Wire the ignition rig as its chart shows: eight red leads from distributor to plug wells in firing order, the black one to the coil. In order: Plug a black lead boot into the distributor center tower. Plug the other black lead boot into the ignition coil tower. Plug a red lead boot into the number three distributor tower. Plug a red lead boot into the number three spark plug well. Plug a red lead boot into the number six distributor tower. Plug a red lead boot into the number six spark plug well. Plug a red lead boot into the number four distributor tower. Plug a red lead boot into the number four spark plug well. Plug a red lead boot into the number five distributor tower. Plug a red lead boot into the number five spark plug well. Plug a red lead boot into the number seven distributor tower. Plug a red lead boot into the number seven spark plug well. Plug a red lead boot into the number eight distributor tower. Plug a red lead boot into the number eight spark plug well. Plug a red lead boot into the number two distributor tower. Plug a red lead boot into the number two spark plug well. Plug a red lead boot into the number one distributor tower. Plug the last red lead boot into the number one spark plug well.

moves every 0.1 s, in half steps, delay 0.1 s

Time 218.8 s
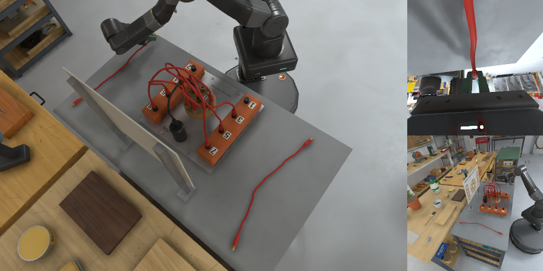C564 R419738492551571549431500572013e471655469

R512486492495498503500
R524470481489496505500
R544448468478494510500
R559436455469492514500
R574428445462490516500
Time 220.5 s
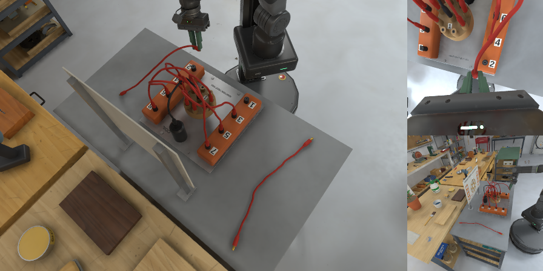C564 R478704432500592460407515533013e556613492

R509502371452492533500
R498514390461494529500
R495522418471496522500
R496522452483498514500
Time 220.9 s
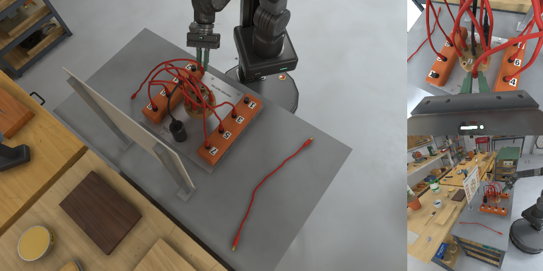C564 R480705409487576436403504526013e555613491

R497516478491500508500
R498508494
R499504498
hold
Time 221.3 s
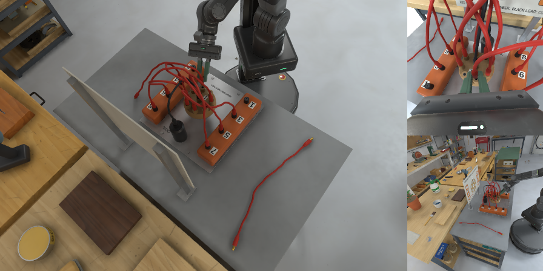C564 R479708402482569430403500525013e552613488

hold
hold
hold
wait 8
R503506501
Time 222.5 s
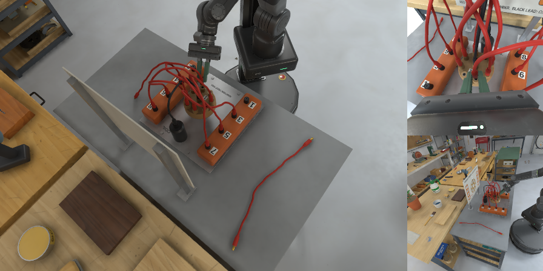C564 R479708402482569430403500525013e551613488

R503512501
R500514500
R500512500
R500512500
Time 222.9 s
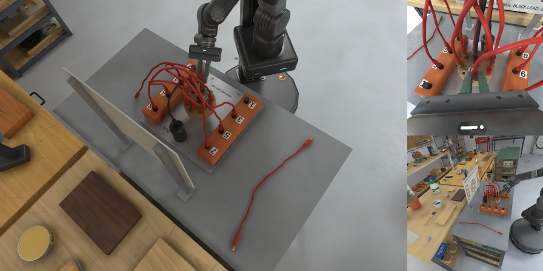C564 R479711402482569430403500525013e550613487

R500512500
R502510499
R502506499
hold
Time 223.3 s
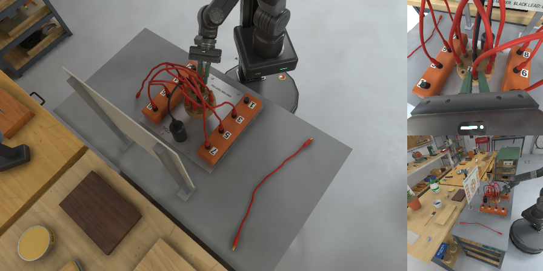C564 R479713402482569430403500525013e549613485

hold
hold
R502508499
R502514499
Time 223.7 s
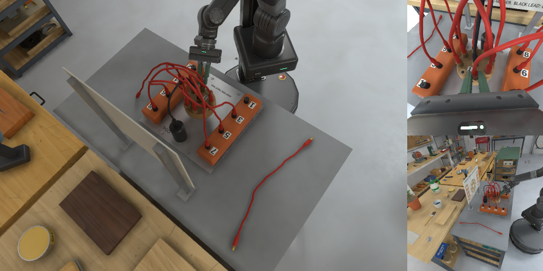C564 R479713402482569430403500525013e549613486

R502518499
R502522499
hold
hold
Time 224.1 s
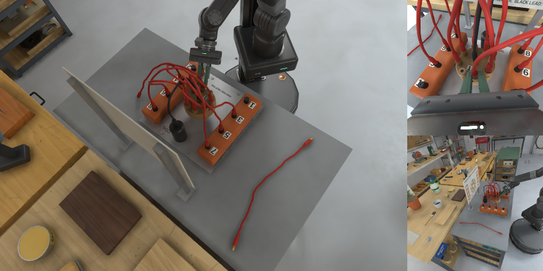C564 R479715402482568429403500525013e548613484

hold
hold
hold
hold
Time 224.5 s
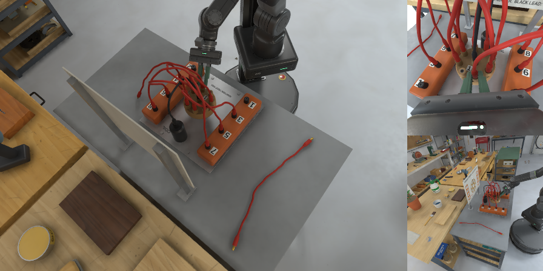C564 R479715402482568429403500525013e548613484

R502504499
R502498499
R502496499
hold
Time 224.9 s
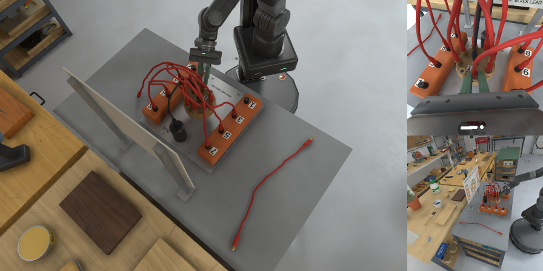C564 R479715402482569430403500525013e548613484

hold
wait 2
R503498501500500500500
hold
hold
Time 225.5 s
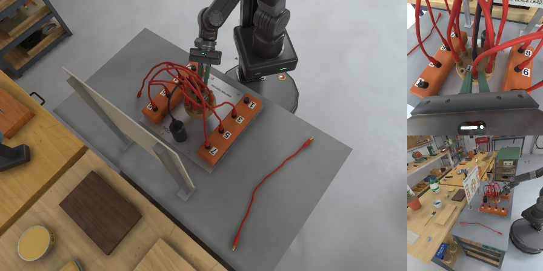C564 R479715402482569430403500525013e548613484

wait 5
R503500501500500500515
hold
hold
hold
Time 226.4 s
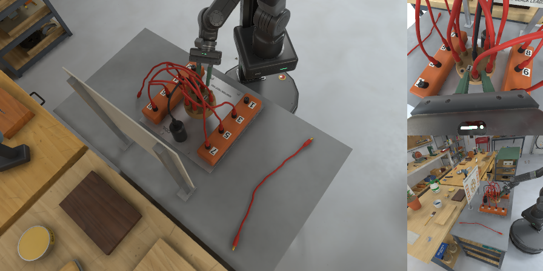C564 R479715402482569430403500525028e548613484

R501498502
R503492508
R505486518497500499500
R505482535499504496500
R499482549502508489508
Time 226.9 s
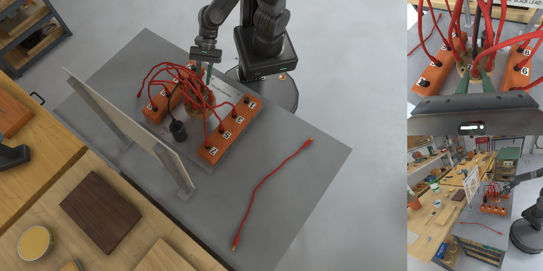C564 R479713405482569430403501525028e551613488

R486488561503518476500
R468500567505528465500
R451510570507534457500
R442518568508540451500
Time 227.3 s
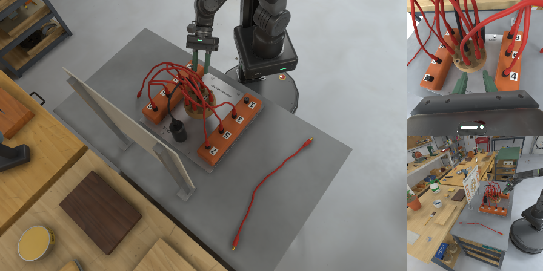C564 R475711419486574434410519540036e551613488

R433524562510542450500
R428526554510544450500
R423528543508544451500
R419530531507544454500
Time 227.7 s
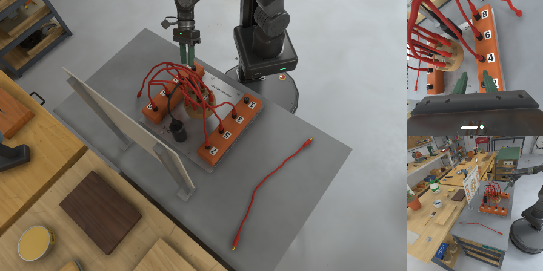C564 R462716430495581441435542563036e539614484

R415530514507546454500
R413530504507546454500
R411530493506548455500
R409530487504548456500
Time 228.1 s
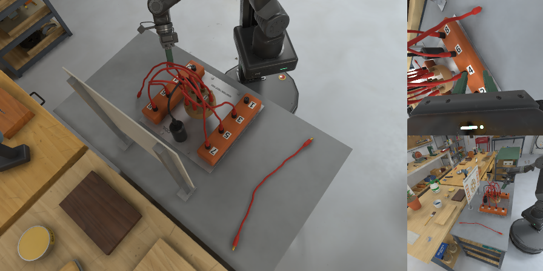C564 R441723434506584446483554582036e511623476

R408530483505548458500
R410530481505548458500
R410530479505550458500
R411530476505550458500
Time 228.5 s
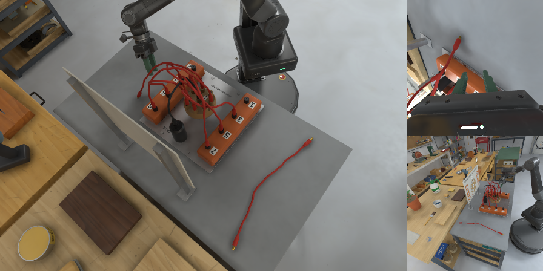C564 R423729431514583446525550583036e495632472

R415530475505546461500
R425528479504542466500
R445520484502532474500
R466510489502520484500
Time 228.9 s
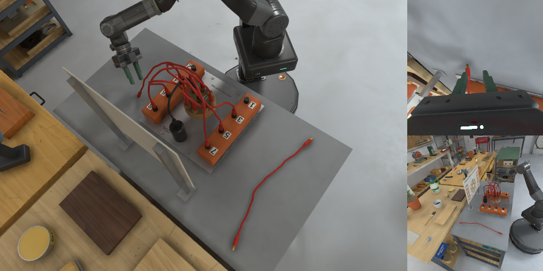C564 R403736425520580443567531567036e475650468

R485504496500510493500
hold
hold
hold
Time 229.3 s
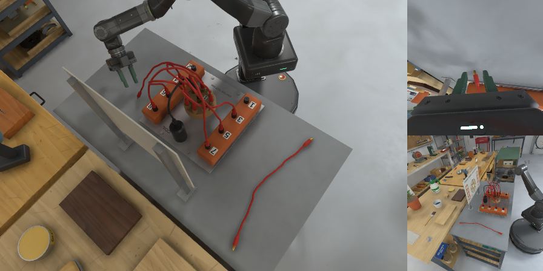C564 R400737425520579442573527563036e473652468

R502498499
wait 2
R505500497
R513502487491498504500
R522506473481498508500
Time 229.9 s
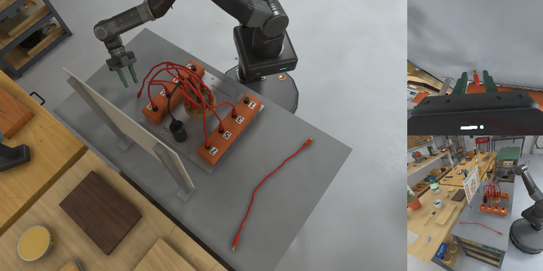C564 R400737424520579442573527563036e474652468

R532512461477496509500
R536512454477496509500
R529510461485498506500
R519506475
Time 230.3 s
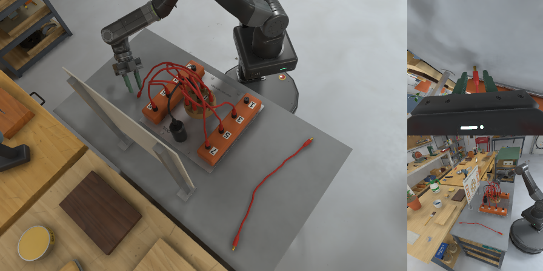C564 R407740415517569430569542559036e476649467

R511502488
hold
hold
hold
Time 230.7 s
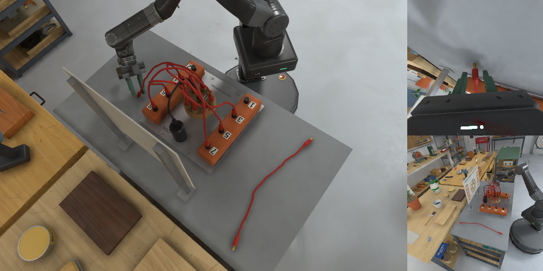C564 R408741413517569429569543558036e477649467

hold
hold
hold
R502500499500500500464
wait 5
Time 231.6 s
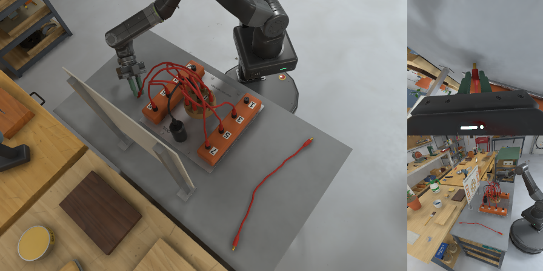C564 R408741413517569429569543558014e477649467

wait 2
R501494502
R501486502
R503476501
R502466499
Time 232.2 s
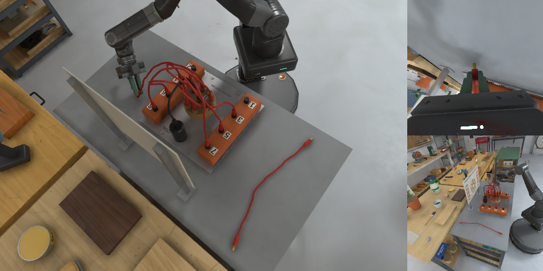C564 R408739413517569429569543558013e478648467

R502468499
R503482501
hold
hold
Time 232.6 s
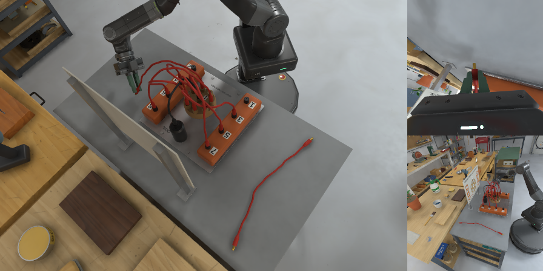C564 R408734413517569429569543558013e479646467

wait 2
R516492506501500497500
R536482514500500490500
R565468528500502483500
R588460537500502478500
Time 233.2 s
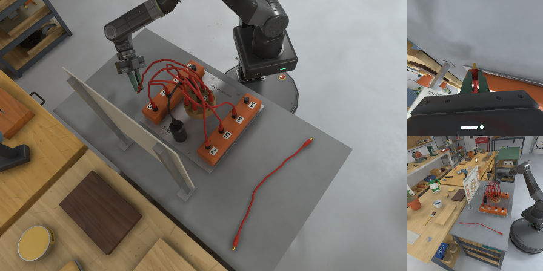C564 R413732415520568429571539558013e483642470

R604452543499504474500
R612452547499504470500
R615452548500504468500
R617452544500504468500
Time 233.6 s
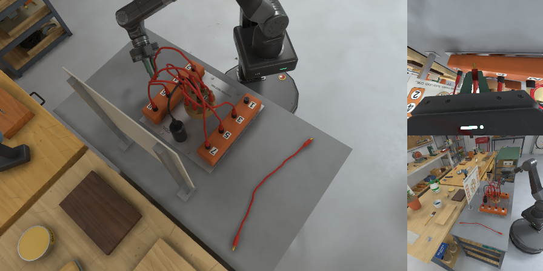C564 R433723424529563428579527556013e493633475

R619458540500504471500
R617468534500504471500
R602486522499502474500
R579502514500502478500
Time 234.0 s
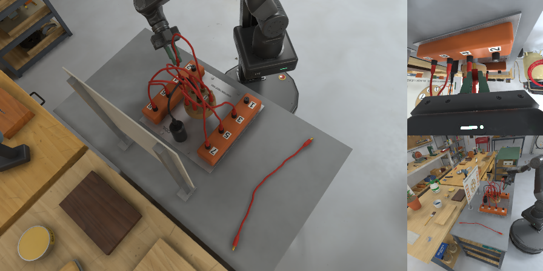C564 R460714433540555427585507552013e511622481

R546512507501502487500
R521512503501500494500
R509508499
hold
